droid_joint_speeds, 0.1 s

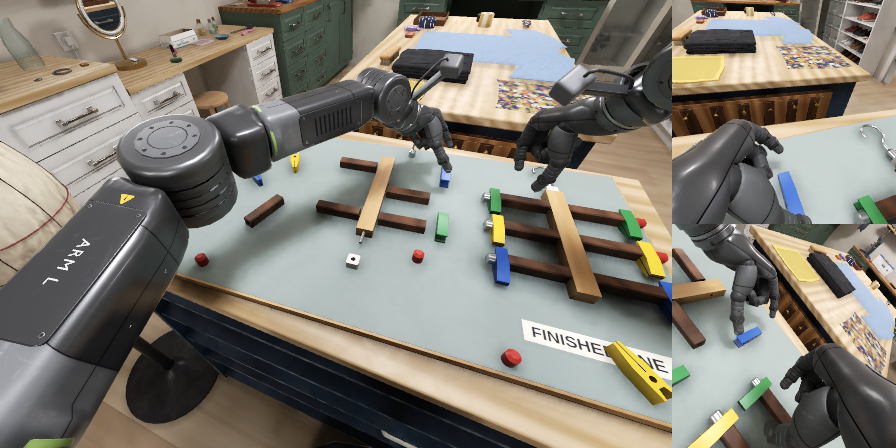R joints 103 53 -70 100 74 -82 35, 570 -245 118, 0 -1 -100, 98 18 0, 24, tips 15 20 124, 15 74 125, 6 43 75, -10 40 66, -21 39 60. L joints 106 2 -96 49 103 -39 48, 686 -143 77, -11 -61 -78, -99 17 0, 53, tips 15 -1 125, 15 -93 126, 7 -44 74, -10 -40 66, -22 -39 59. Torso joints 187. Base. Camera 159 10 390, 69 11 -72, 14 -99 -2

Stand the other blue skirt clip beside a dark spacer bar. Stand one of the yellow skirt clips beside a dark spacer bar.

[0.00, 0.00, 0.00, 0.00, 0.00, 0.00, 0.00, 0.75, 0.000, 0.000, 0.000, 0.000, 0.000, 0.000, 0.000, 0.000, 0.000, 0.000, 0.000, 0.000, 0.000, 0.000, 0.000, 0.00, 0.00, 0.00, 0.00, 0.00, 0.00, 0.00, 0.45, 0.000, 0.000, 0.000, 0.000, 0.000, 0.000, 0.000, 0.000, 0.000, 0.000, 0.000, 0.000, 0.000, 0.000, 0.000, 0.000, -0.001, 0.001, -0.02]
